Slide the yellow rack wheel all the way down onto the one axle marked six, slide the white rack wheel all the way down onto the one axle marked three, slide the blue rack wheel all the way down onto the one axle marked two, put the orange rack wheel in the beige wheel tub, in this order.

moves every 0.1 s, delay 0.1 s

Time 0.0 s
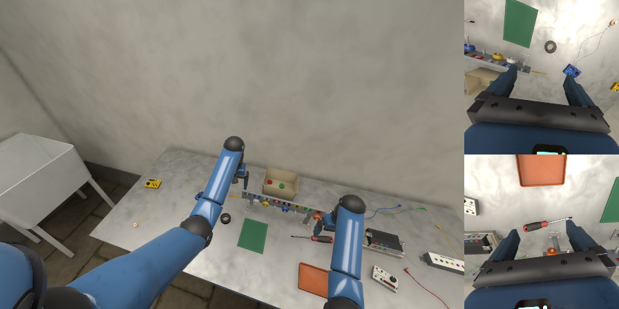C543 R601698334500600500401500516094e570655262 L501669378500600500401500516094e473635307

hold
R500502500 L500502500
R500509500e500509500 L500509500e500509500
R500517500e500518500 L500518499e500518500
R500522500e500522500 L500523500e500522499
R500522500e500521500 L500521501e500521500
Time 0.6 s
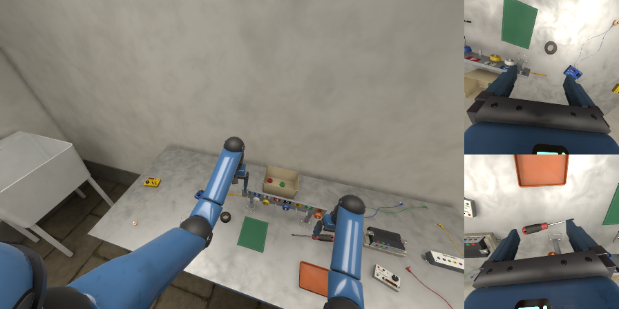C543 R601699335500600500401500516094e570655262 L501670378500600500401500516094e473635307

R500519500e500521500 L500518500e500520500
R500511500e500515501 L500511499e500515501
L500503499
hold
hold
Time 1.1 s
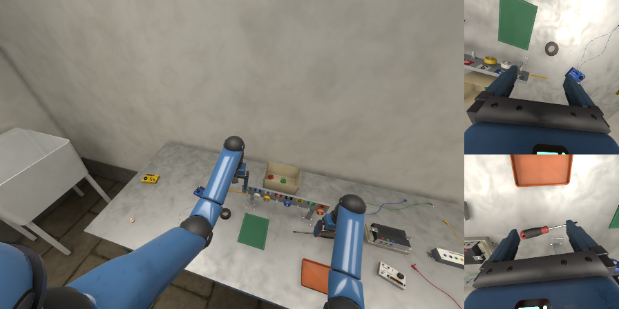C543 R601698335500600500401500516094e570655262 L501669378500600500401500516094e473635307

hold
hold
R494500503503501501460 L501495506
R487500506506503503460 L502489513
R479501510510505505460 L503483521
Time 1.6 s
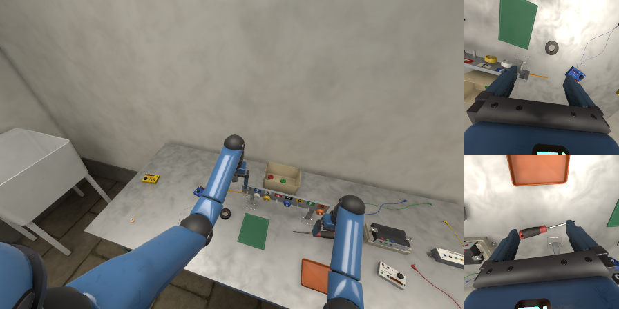C543 R598698336498600504402497518094e569655261 L502667381500600500401500516094e474632310

R473502514513506506500 L504480524
R470501517514506507500 L504482521
R468501517515507507500 L502487514
R468501517516507507460 L501493507
R469500517516507508472
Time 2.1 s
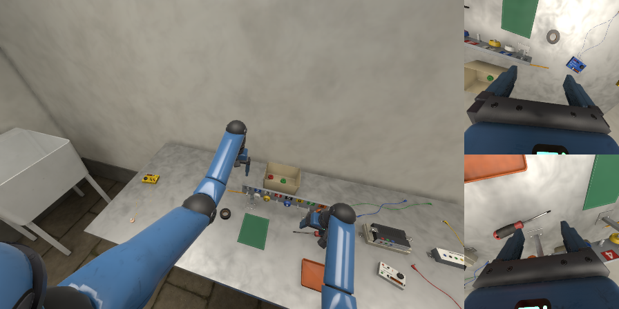C543 R581699345488594532406479527060e563659252 L503659390500600500401500516094e476621318

R469500516516507508500
R469500517516507507500
R469500517516507507500
R469499517516507508500
R470499516516507508500
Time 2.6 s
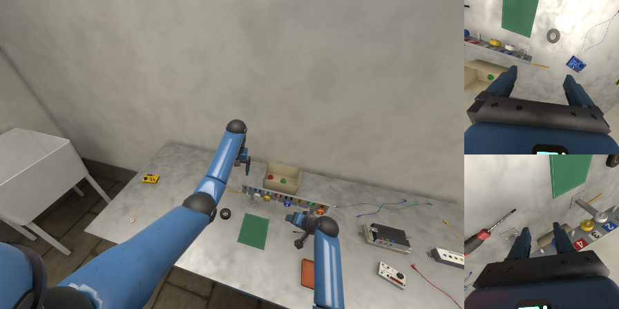C543 R564699354481578560415457530046e558661242 L503659390500600500401500516094e476621318

R470500516516507507500
R470499516516507507500
R470499515516507507500
R470499516516508507500
R471499515515507507500
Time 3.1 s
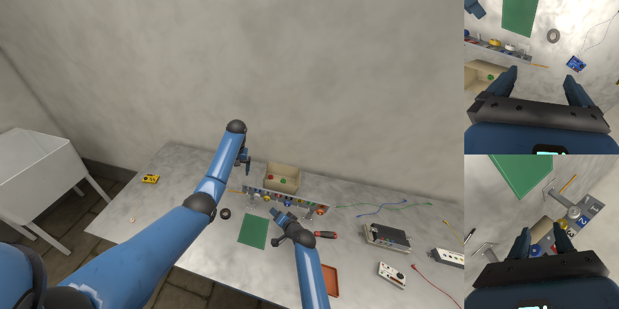C543 R547699363483554582426437526046e556662235 L503659390500600500401500516094e476621318

R474499514513505506500
R479499513510504504500
R487499514505502502500
R494500515
R498500512
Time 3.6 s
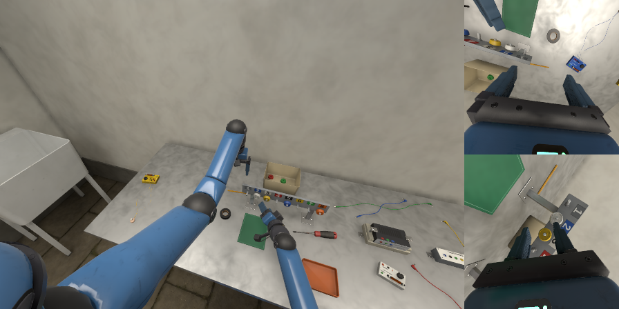C543 R538698371485541590432429520046e555661240 L503659390500600500401500516094e476621318

R501500506
hold
R500500500
hold
hold
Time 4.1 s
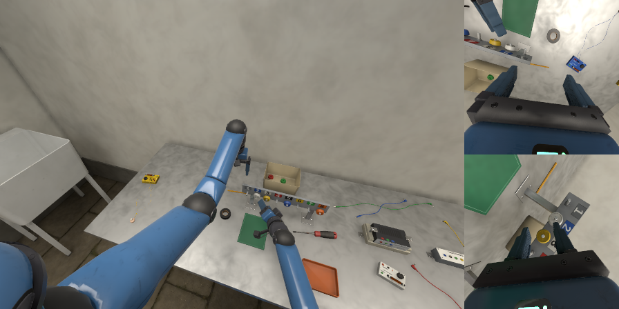C543 R538698373484541590432429520046e555661242 L503659390500600500401500516094e476621318

R502500505
R504500510
R504500511
R504500511
R504499510
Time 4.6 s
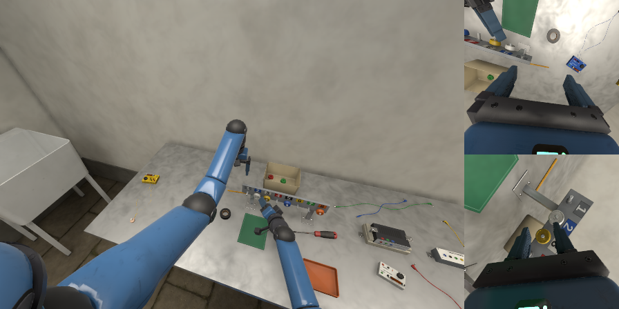C543 R539699378484541590432429520046e554660246 L503659390500600500401500516094e476621318

R503499508
R502500505
hold
hold
R499499500500500500460
R499499500500500500460
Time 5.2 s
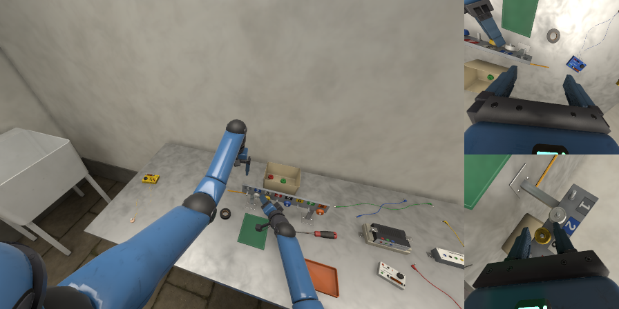C543 R540699380484541590432429520046e554660249 L503659390500600500401500516094e476621318

R500499500500500500460
R500500500500500500461
hold
hold
R500499498
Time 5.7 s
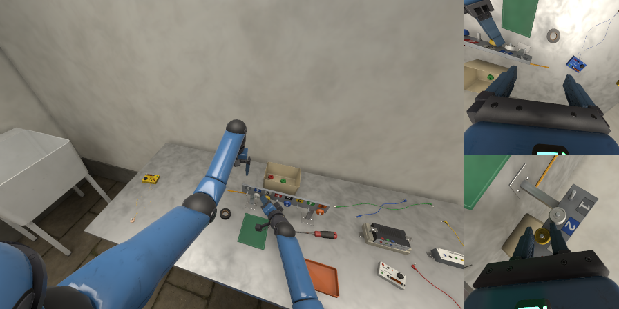C543 R540699380484541590432429520034e554660249 L503659390500600500401500516094e476621318

R498499492
R496500485
R498499478
R504499474
R522500477
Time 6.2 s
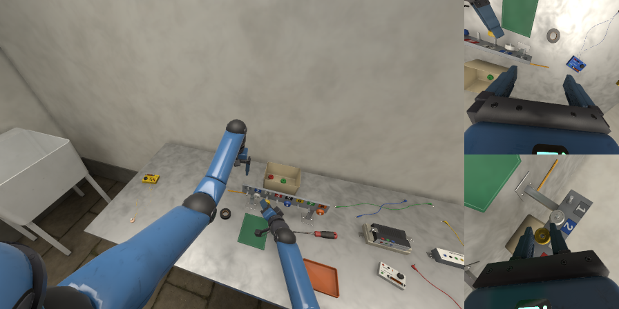C543 R540698371485541590432429521034e555661240 L503659390500600500401500516094e476621318

R541500482
R550500484
R551501485
R546500487
R539500489
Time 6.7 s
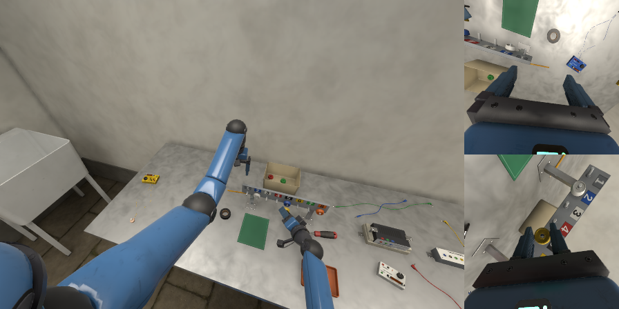C543 R565698363484541590432429520034e556662233 L503659390500600500401500516094e476621318

R528500497
R518500505
R509500507
R503500506
R501500503
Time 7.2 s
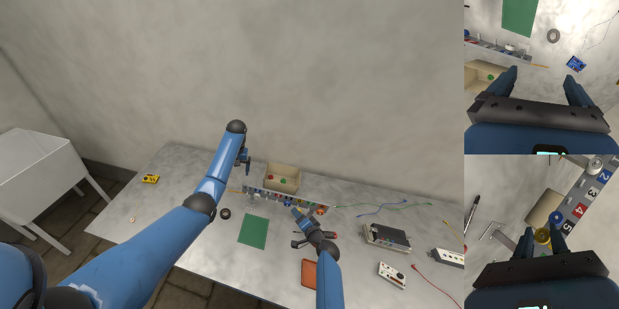C543 R574699364484541590432429520034e558661236 L503659390500600500401500516094e476621318

hold
hold
hold
R500500500
R500500501
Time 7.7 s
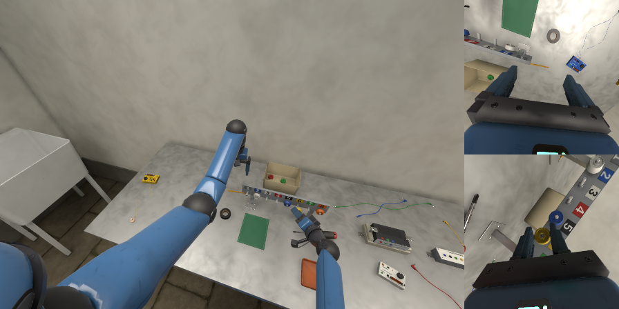C543 R575699364484541590432429520034e558661237 L503659390500600500401500516094e476621318

R500500503
R501500504
R501499504
R501499505
R501500505
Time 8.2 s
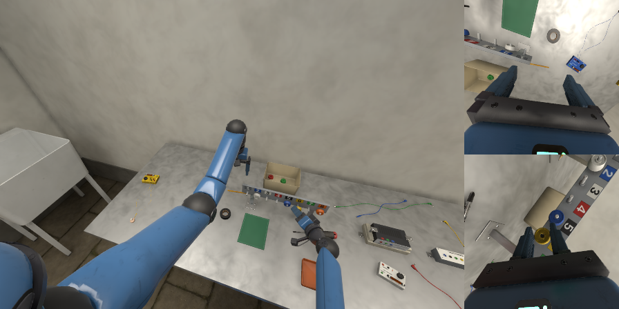C543 R575699366485541590432429521034e559661239 L503659390500600500401500516094e476621318

R502500505
R502500505
R501500505
R501500505
R501500505
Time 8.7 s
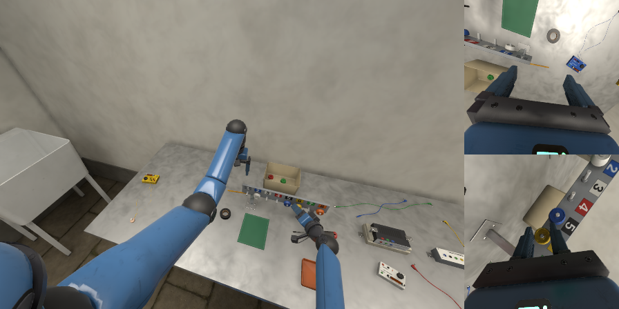C543 R576699369485541590432429520034e560661242 L503659390500600500401500516094e476621318

R501500504
R501500503
hold
hold
R500501501
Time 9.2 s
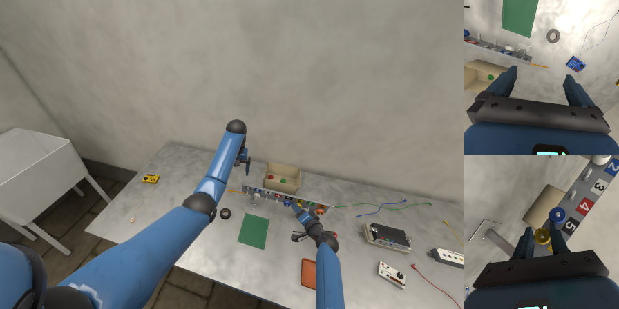C543 R576699370484541590432429520034e560661243 L503659390500600500401500516094e476621318

hold
hold
hold
R500500500
hold
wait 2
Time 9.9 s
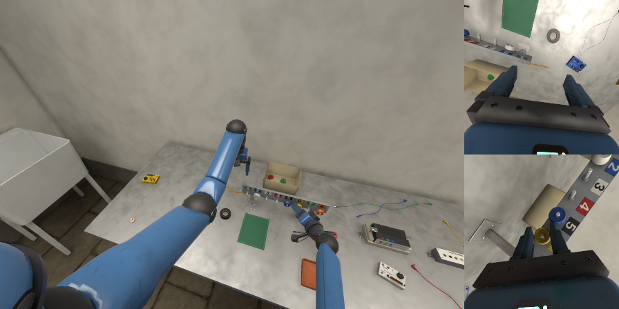C543 R576699370484541590432429520034e560661242 L503659390500600500401500516094e476621318

R500500500500500500512
hold
hold
hold
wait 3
R499499496
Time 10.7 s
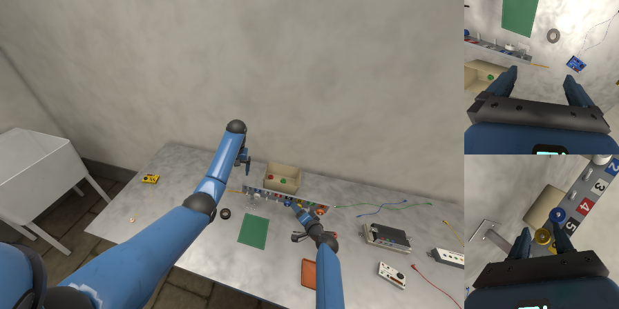C543 R576699370484541590432429520046e560661242 L503659390500600500401500516094e476621318

R497499490
R489499483
R478500478
R467500485
R459499501
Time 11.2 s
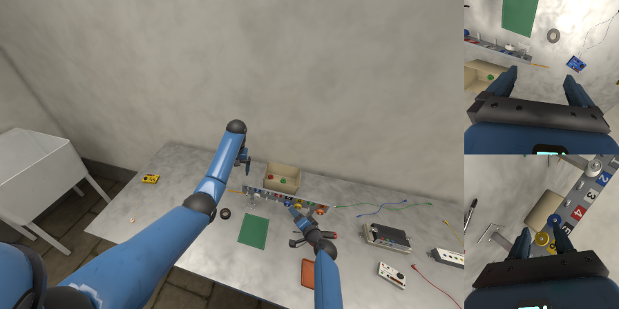C543 R569699362485541590432429521046e556662232 L503659390500600500401500516094e476621318

R454499512
R453500515
R453500515
R453500514
R455499513
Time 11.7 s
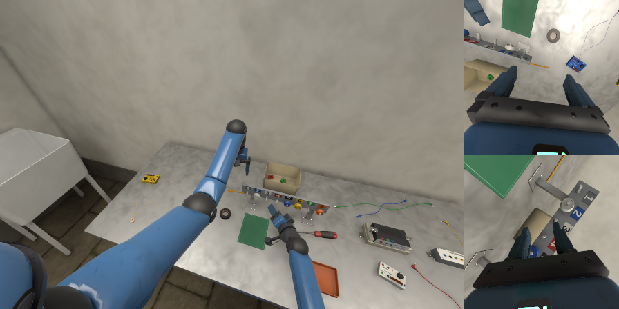C543 R544699368485541590432430520046e555661237 L503659390500600500401500516094e476621318

R458499511
R468499511
R480499512
R491500510
R498500507
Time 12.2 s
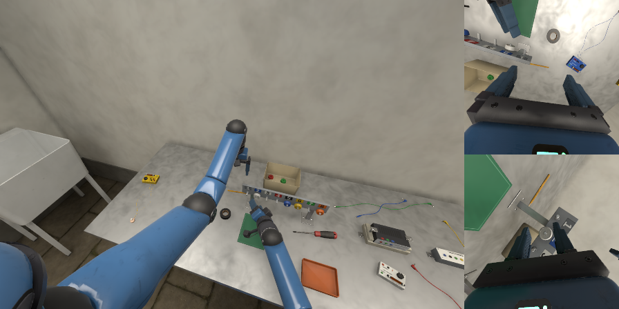C543 R526698375485541590432429520046e552660246 L503659390500600500401500516094e476621318

R501500504
hold
hold
R500499500
R502500505
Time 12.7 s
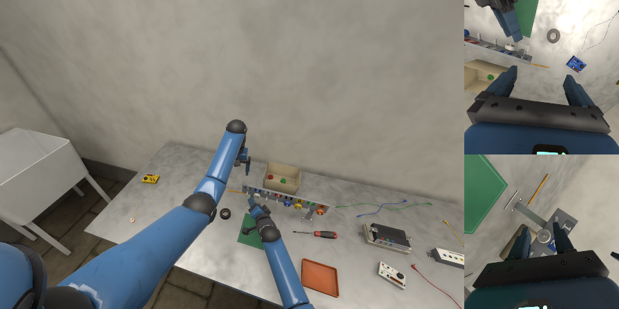C543 R526698376484541590432429520046e552660247 L503659390500600500401500516094e476621318

R503500510
R504500512
R504499512
R504499510
R503499508
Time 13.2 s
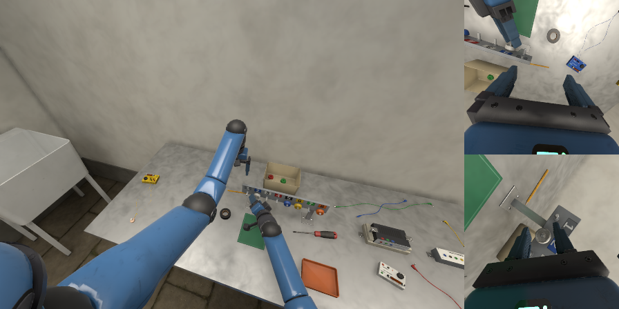C543 R528699382484541590432429520046e551659252 L503659390500600500401500516094e476621318

R501500504
R500500501
hold
R500499500501500500460
R500499500500500500460
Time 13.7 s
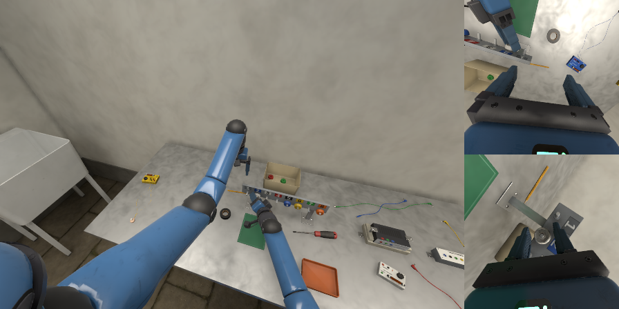C543 R528698384484540590432429520046e551658254 L503659390500600500401500516094e476621318

R500500500500500500460
hold
R500500500500500500463
hold
R500499498
